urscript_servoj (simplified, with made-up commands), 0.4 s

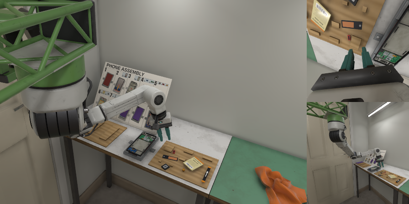R joints -33 49 71 87 -55 -87 -58, 832 -177 870, 10 -27 -96, -25 93 -28, 26. Torso joints 464. Base. Camera -99 -337 1597, 84 21 -50, 27 -96 6
servoj([-0.5749, 0.8575, 1.2358, 1.5161, -0.9521, -1.5271, -1.0113])
rq_move(185)
set_torso([0.464])
set_base([0.000, 0.000, 0.0000])

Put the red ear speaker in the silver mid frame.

servoj([-0.5149, 0.7764, 1.1216, 1.5146, -0.9044, -1.5885, -1.5997])
set_base([0.000, 0.000, 0.0002])
